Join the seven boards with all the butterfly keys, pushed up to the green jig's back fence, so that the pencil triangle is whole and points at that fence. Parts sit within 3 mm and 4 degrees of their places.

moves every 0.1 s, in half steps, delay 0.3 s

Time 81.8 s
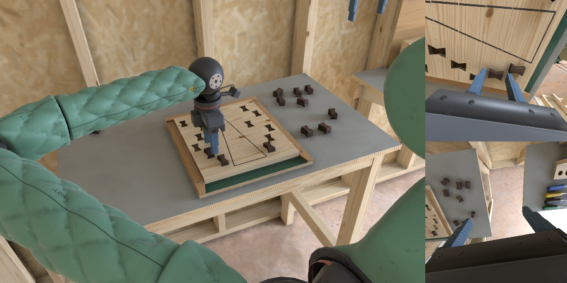C538 R615595524500600500590500545110e706565438 L492649435500600500534500406043e398584351

L612496539502496500500
L612496539502496498500e587500592
L614498539500496498500e594498589
L616498541
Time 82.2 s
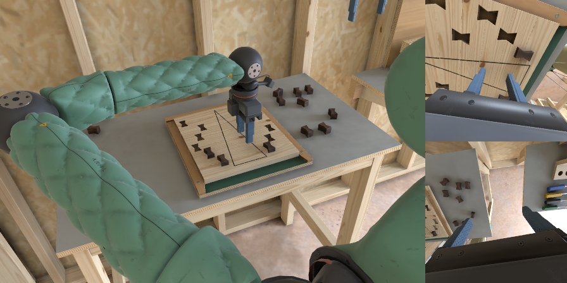C538 R615596524500600500590500545110e706565438 L517648444499600500537500407046e414581372

L614498541502496500500
L610500540
L600506535502498498500
L564520520500498498500
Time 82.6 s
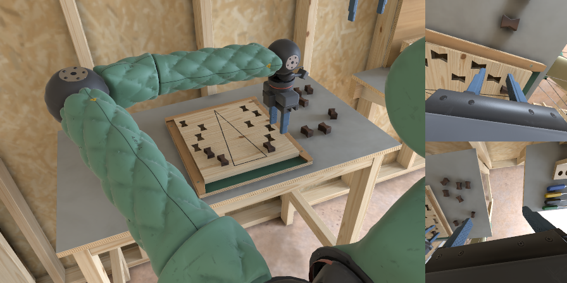C538 R615596524500600500590500545110e706565438 L542648453500600500540500408046e433580390

L523528507
L500520500
hold
hold
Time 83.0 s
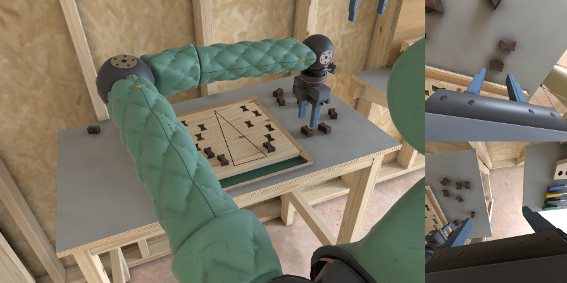C538 R616596524500600500590500545110e705565438 L562651461500600500542500409046e451582402

hold
L500506498500498500500
L500518498500494500500
L499522496
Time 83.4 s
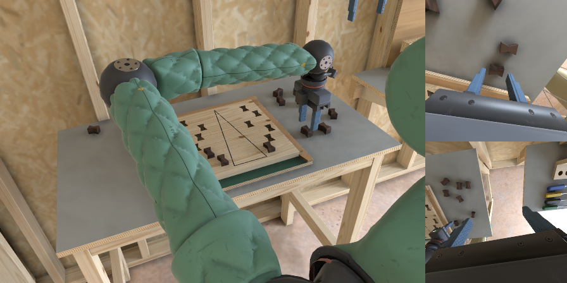C538 R615595524500600500590500545110e706565438 L562654461500600500542500409046e451583403

L499518496
L498510498
hold
hold
